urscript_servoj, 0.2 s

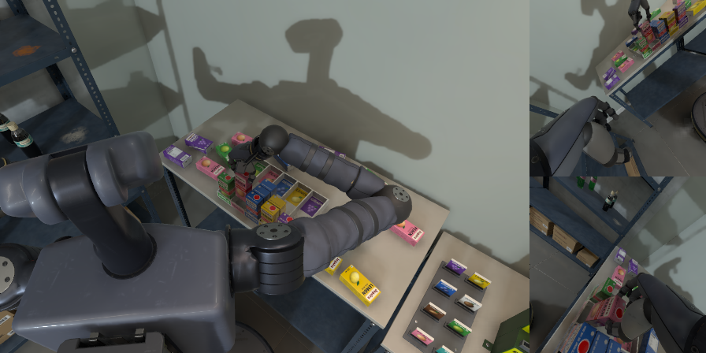R joints 57 62 -52 131 73 -70 17, 434 -168 143, 0 0 -100, 70 72 0, 27, tips 15 18 124, 15 75 125, 6 45 64, -10 43 57, -21 41 52. L joints 112 99 -102 127 106 -65 -21, 380 338 180, 0 0 -100, -67 74 0, 37, tips 15 -11 124, 15 -83 125, 6 -43 74, -10 -40 66, -22 -39 59. Torso joints 717. Camera -191 -190 877, 64 -4 -77, -8 -100 -1
servoj([0.9940, 1.0848, -0.9063, 2.2825, 1.2744, -1.2278, 0.3037]) # right
rq_move(182) # right
set_thumb([0.015, 0.018, 0.124]) # right
set_index([0.015, 0.075, 0.125]) # right
set_middle([0.006, 0.045, 0.064]) # right
set_ring([-0.010, 0.043, 0.057]) # right
set_little([-0.021, 0.041, 0.052]) # right
servoj([1.9484, 1.7220, -1.7782, 2.2111, 1.8483, -1.1274, -0.3696]) # left
rq_move(157) # left
set_thumb([0.015, -0.011, 0.124]) # left
set_index([0.015, -0.083, 0.125]) # left
set_middle([0.006, -0.043, 0.074]) # left
set_ring([-0.010, -0.040, 0.066]) # left
set_little([-0.022, -0.039, 0.059]) # left
set_torso([0.717])

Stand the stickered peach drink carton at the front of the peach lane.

servoj([0.9954, 1.0850, -0.9050, 2.2815, 1.2771, -1.2286, 0.3050]) # right
rq_move(223) # right
set_thumb([0.015, 0.024, 0.123]) # right
set_index([0.016, 0.068, 0.125]) # right
servoj([1.9486, 1.7230, -1.7778, 2.2120, 1.8482, -1.1275, -0.3696]) # left
set_middle([0.006, -0.044, 0.073]) # left
set_ring([-0.010, -0.041, 0.065]) # left
set_little([-0.021, -0.039, 0.058]) # left
